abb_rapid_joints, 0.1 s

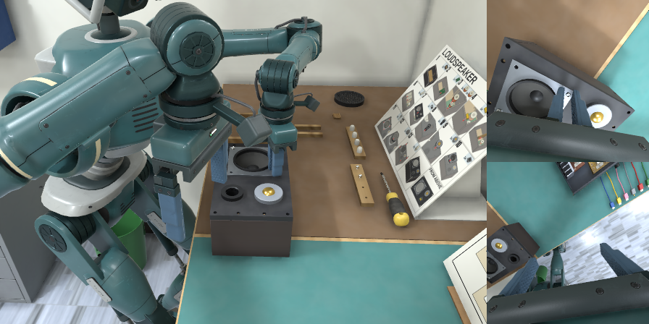R joints 125 62 -91 103 -66 115 -134, 382 -313 309, 0 0 -100, 0 -100 0, 110. L joints 95 23 -86 111 -85 94 126, 375 33 130, 1 0 -100, 61 -79 1, 14. Torso joints 316. Base. Camera 591 -676 656, -31 76 -57, 93 38 0
T_ROB_R: MoveAbsJ [124.9,62.3,-90.6,103.0,-65.5,115.1,-133.8], vmax, fine, tool0;
T_ROB_R: g_MoveTo 110.0;
T_ROB_L: MoveAbsJ [94.5,22.9,-85.7,110.5,-84.7,94.2,125.6], vmax, fine, tool0;
T_ROB_L: g_MoveTo 13.9;
Set_torso [316.3];
Set_base [0.0,0.0,0.0];

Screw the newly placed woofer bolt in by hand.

T_ROB_L: MoveAbsJ [95.2,22.7,-86.4,110.4,-84.3,93.8,152.8], vmax, fine, tool0;
Set_base [-0.2,0.1,0.0];
